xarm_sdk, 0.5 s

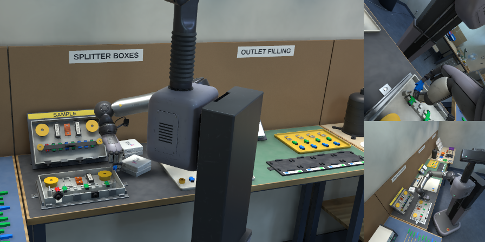R 355 -156 93, 0 0 -100, -80 61 0, 16, tips 13 20 104, 13 60 105, 5 38 53, -8 36 47. Base. Camera -486 1126 857, 40 -85 -36, -89 -44 6
arm.set_servo_cartesian([354.6, -155.9, 92.8, 179.9, 0.0, -127.3])
arm.set_gripper_position(171)
arm.move_thumb(12.7, 20.0, 104.3)
arm.move_index(13.3, 59.9, 105.0)
arm.move_middle(5.4, 37.8, 52.7)
arm.move_ring(-8.3, 35.8, 46.6)
base.move(0.0, 0.0, 0.0)

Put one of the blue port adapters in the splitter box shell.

arm.set_servo_cartesian([394.7, -114.8, 48.7, 179.9, 0.3, -131.8])
arm.set_gripper_position(8)
arm.move_thumb(13.7, 32.8, 101.3)
arm.move_index(14.8, 47.2, 102.0)
arm.move_middle(5.4, 37.3, 53.4)
arm.move_ring(-8.3, 35.3, 47.0)
base.move(0.0, 0.1, 0.0)
